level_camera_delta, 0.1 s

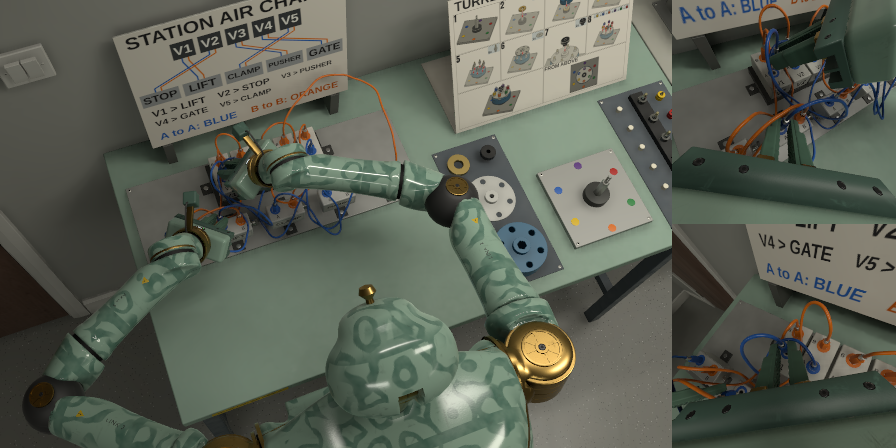R -169 1363 698, -60 72 34, 49 0 87, 12. L -182 1374 592, 23 73 65, 94 0 -33, 12. Base. Camera 1461, 3 92 39, 100 -3 0

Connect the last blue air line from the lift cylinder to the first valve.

R500503500500500500488 L501503500500500500488 B500500500
